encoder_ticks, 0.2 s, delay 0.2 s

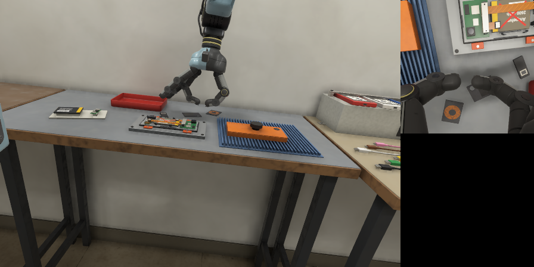R joints 68 58 49 85 137 -72 104, 603 -451 54, -20 11 -97, 40 92 2, 15, tips 0 -22 158, 30 123 158, 0 17 159, -30 124 157. Torso joints 474. Camera -128 -285 254, 90 -21 -37, -19 -98 10
2822,2711,2604,3012,3605,1231,3230,15,0,-22,158,30,123,158,0,17,159,-30,124,157,474

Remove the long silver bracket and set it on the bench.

2864,2654,2616,3187,3584,1277,3219,7,0,-20,157,30,125,157,0,17,161,-30,125,157,475
